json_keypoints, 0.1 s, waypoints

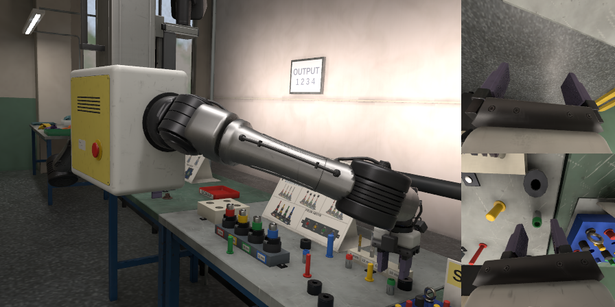R 499 -456 66, 0 0 -100, 9 -100 0, 42. L 257 369 118, 0 0 -100, 0 -100 0, 94. Base. Camera -395 -918 458, 62 78 -13, 78 -62 4
{"right": {"points": [498.2, -455.7, 186.2, 495.9, -424.5, 66.2, 501.7, -486.5, 66.2]}, "left": {"points": [256.6, 368.7, 238.0, 256.6, 311.6, 118.0, 256.6, 425.6, 117.9]}, "base": [0.0, 0.0, 0.000]}

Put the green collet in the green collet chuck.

{"right": {"points": [498.0, -454.5, 168.8, 495.7, -422.9, 48.9, 501.5, -485.0, 48.6]}, "left": {"points": [256.6, 368.7, 238.8, 256.5, 311.7, 118.8, 256.5, 425.7, 118.8]}, "base": [-0.1, -0.1, 0.000]}
